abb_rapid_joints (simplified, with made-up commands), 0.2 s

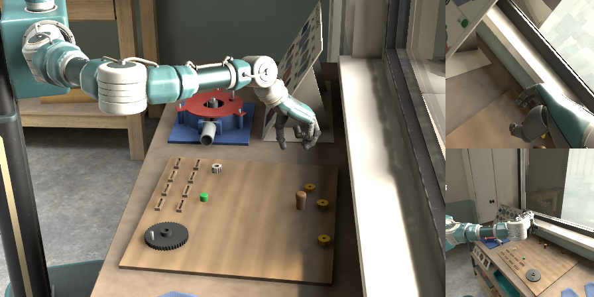R joints 106 66 -112 90 79 -52 29, 610 -361 98, -5 -1 -100, 100 -1 -5, 38, tips 15 20 124, 24 74 126, 6 73 126, -10 40 66, -21 40 59. Torso joints 603. Base. Camera 152 -1812 906, 17 86 -47, 98 -21 -3
MoveAbsJ [105.8,66.3,-111.8,89.8,79.4,-51.9,29.0], v10, fine, tool0;
g_MoveTo 38.2;
Set_thumb [15.0,20.1,124.3];
Set_index [23.9,73.5,125.5];
Set_middle [6.1,73.1,125.6];
Set_ring [-9.6,40.2,66.2];
Set_little [-21.3,39.5,59.4];
Set_torso [603.5];
Set_base [0.0,0.0,0.0];

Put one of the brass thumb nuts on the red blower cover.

MoveAbsJ [101.3,68.1,-111.2,84.0,80.8,-45.6,23.6], v300, fine, tool0;
g_MoveTo 38.4;
Set_thumb [15.1,19.9,124.6];
Set_index [23.9,73.7,125.5];
Set_middle [6.1,73.8,125.0];
Set_ring [-9.7,39.5,66.2];
Set_little [-21.0,39.8,59.5];
Set_base [0.0,0.1,0.0];
